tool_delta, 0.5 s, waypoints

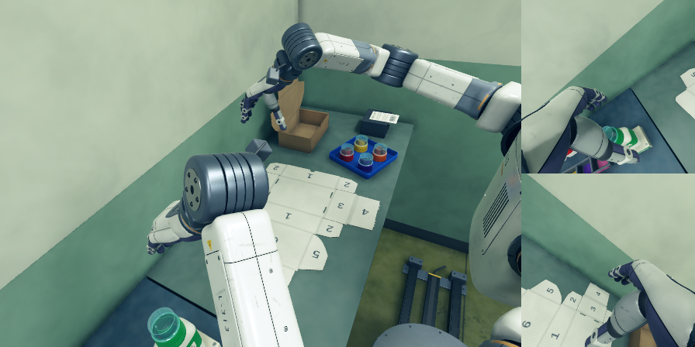R -30 398 686, 0 100 0, -87 0 49, 96, tips 15 -12 123, 21 106 124, 4 106 125, -13 107 122, -28 104 102. L -139 398 291, 0 100 0, 87 0 -49, 96, tips 32 3 125, 22 -109 122, 4 -110 125, -13 -109 121, -28 -104 102. Base. Camera 1564, -6 64 76, 100 9 0

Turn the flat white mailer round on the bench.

R500500500 L500500500500500500432t526395450i505467476m500458479r495466479l488483485 B500500500
